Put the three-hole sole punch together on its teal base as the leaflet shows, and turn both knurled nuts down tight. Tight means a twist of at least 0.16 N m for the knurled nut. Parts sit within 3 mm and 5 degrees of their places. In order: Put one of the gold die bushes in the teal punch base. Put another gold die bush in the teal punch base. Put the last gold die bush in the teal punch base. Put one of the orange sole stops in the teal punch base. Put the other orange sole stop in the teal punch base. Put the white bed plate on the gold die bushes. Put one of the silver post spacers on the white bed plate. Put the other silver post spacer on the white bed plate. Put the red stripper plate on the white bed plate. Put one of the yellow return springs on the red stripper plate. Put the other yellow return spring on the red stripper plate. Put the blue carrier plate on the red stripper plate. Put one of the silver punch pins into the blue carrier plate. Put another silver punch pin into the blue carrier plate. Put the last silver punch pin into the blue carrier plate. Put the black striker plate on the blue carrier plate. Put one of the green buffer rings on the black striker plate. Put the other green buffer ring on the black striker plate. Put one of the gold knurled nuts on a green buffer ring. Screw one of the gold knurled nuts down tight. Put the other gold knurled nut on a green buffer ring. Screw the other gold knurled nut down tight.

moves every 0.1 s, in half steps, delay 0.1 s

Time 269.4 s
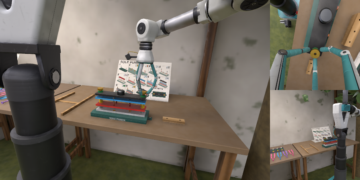C517 R514550411500600500527500596033t500477699i520512700m480511700e578454354

R498498496498430499500t500505500i495497500m505497500
Rt500501500i498497499m503498499
Rt500506498i491492496m510495496
R498498499500504500500t500511496i484488493m518491493
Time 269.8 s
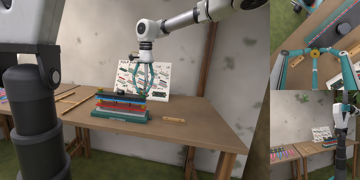C517 R514550411500600500489500599028t500480700i517511700m482510700e578454354

R498498499500528500500t500510497i486491495m515493495
R497496498500560500500i486492495m515493495
R497496498500596500500i485493495
R497498498500624500500i484494495m514491495
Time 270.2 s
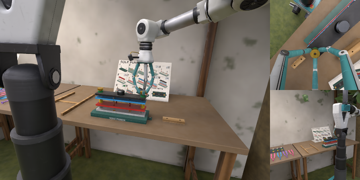C517 R514550411500600500508500600025t500481699i518508699m484510700e578455354

R497498498501640498500t500509497
R497496498501648498500i483494494
R497496498503650499500t500510497m515491494
R499496497502652501500i482494494
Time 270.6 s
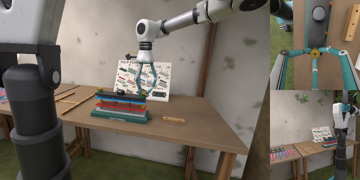C517 R514550411500600500577500564025t500481699i517509699m484510700e578455354

R499496497502652501500m516490494
R499496497500650500500t500511496i481493493m517490493
R497498498500650500500t500513496i479492493m519489493
R497498498500650500500i478492492m519489492
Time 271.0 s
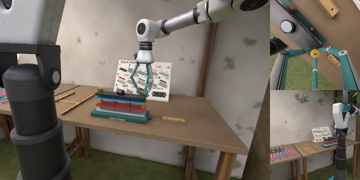C517 R514550411500600500600500494025t500481699i517509699m484510699e578455354

R498496496500652500500
R498496496500652500500
R498496496500650500500e501486498
R497496498500650500500
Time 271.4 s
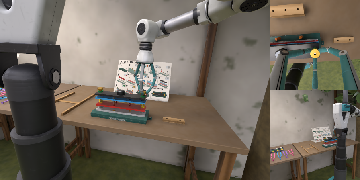C517 R514550411500600500560500420025t500481699i517509699m484509699e578456354

R497496498500650500500
R497496498500652500500
R497496498500652500500i477493492
R497496498500650500500
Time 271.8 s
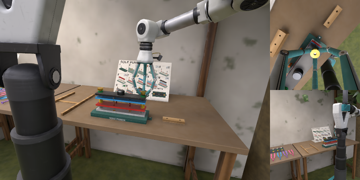C517 R515550411500600500478500403025t500481699i517509699m484509699e578455354

R497496498500650500500
R497496498500650500500
R497496498500650500500
R497496498501648498500
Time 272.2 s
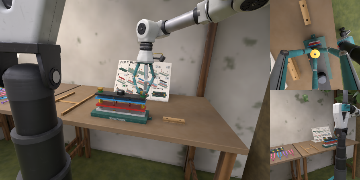C517 R515551411500600500411500454025t500482699i516510699m483509699e578455354

R497496498501632498500
R496496500500608500500
R496496500500570500500
hold
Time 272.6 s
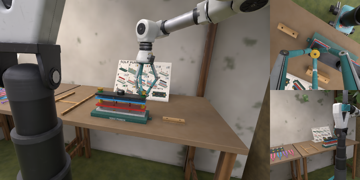C517 R515551411500600500404500529025t500482699i516510699m483509699e578456354

Ri478493492m521490492
hold
hold
Rt500510497i483495495m516492495
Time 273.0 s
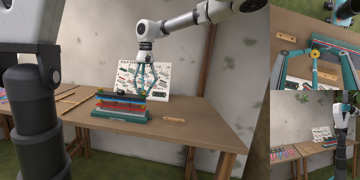C517 R514551411500600500410500544026t500481699i516510699m483509700e578456354

Rt500503499i494498498m505497498
Rt500499500i501500500m499500500
R497496498500494500500t500499500i501501500m499501500
R498498499500472500500t500499500i501501500m499501500
R498498499500442500500t500498500i501502500m498501500
R498498499500404500500t500498500i502502500m498502500
R497498498500376500500t500498500m498501500
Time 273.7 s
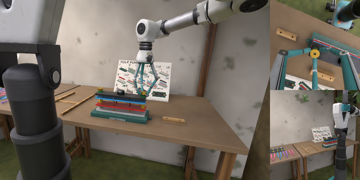C517 R514550411500600500405500531031t500478699i518511700m481511700e578456354

R498498496500358500500t500499500i502501500m499501500
R498498496500352500500t500499500
R498498496501350498500i501500500m499501500
R497498498501350498500
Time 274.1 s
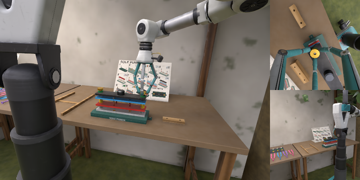C517 R514550411500600500409500458035t500476699i521513700m479512700e578456354

R497498498500350500500
R497498498500350500500t500499501
R498498499500350500500
R498498499500350500500
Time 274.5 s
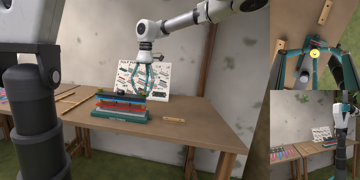C517 R514551411500600500473500404037t500476699i521513700m478513700e578456354

R498496499500350500500
R497496498500348500500
R497498498501348498500
R497498498501350498500
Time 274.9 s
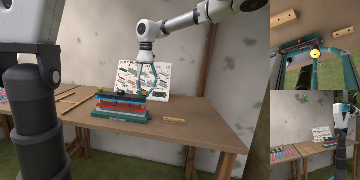C517 R514550411500600500556500417037t500475700i521513700m478513700e578456354

R497498498500350500500
R498498499500350500500
R498498499500350500500e502486497
R499498497500350500500
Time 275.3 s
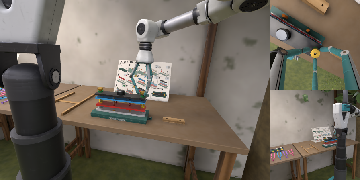C517 R514550411500600500599500490037t500475700i521513700m478513700e578456354

R497496498500350500500
R497498498500348500500
R497498498500348500500
R498498499501352498500t500504500i498498500m503498500
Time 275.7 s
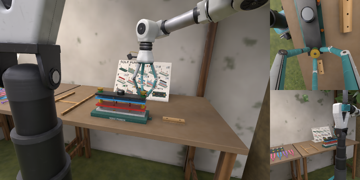C517 R514550411500600500572500569037t500475700i521513700m478513700e578455354

R498498499501370498500t500506500i496497500m505497500
R497498498501392498500t500506500i496497500
R497498498498430499500t500502500i495497500m505497500
Rt500502499i499499499m502500499
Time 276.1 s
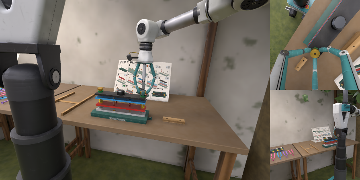C517 R514550411500600501503499600029t500480700i518510700m481510700e578455354

Rt500507498i492494497m509496497
R498498496500504500500t500513496i487491495m515492495
R498496496500530500500i487490495m515492495
R498496496500560500500
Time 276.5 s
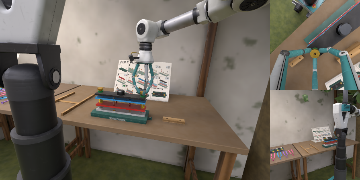C517 R514551411500600500488500599026t500481700i516511699m483510700e578455354

R497496498500596500500m513491495
R497496498500624500500m512490495
R497496498500640500500m512489495
R497496498500648500500
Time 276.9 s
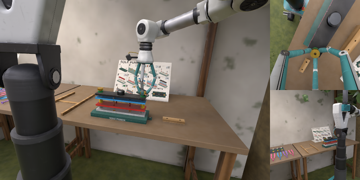C517 R514551411500600500534500594025t500481699i517510699m484511699e578455354

R497496498501650498500
R497496498501650498500
R497496498501650498500i487492495
R497496498502650501500m512489495
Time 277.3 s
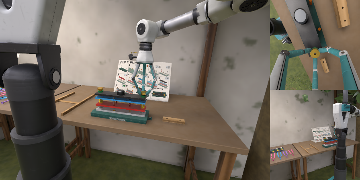C517 R514551411500600500597500526025t500481699i517510699m484510699e578456354

R497496498502652501500
R497496498502652501500i487491495e502488494
R497496498500652500500
R497496498500650500500t500513496i485490494m513488494
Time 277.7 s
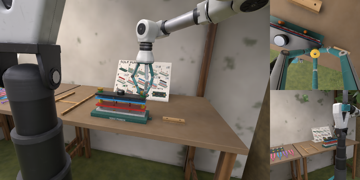C517 R514551411500600500588500452025t500481699i516510699m484510699e578456354

R497496498500650500500t500512496i486491495m512488495
R497496498500650500500
R497496498500650500500
R497496498500652500500
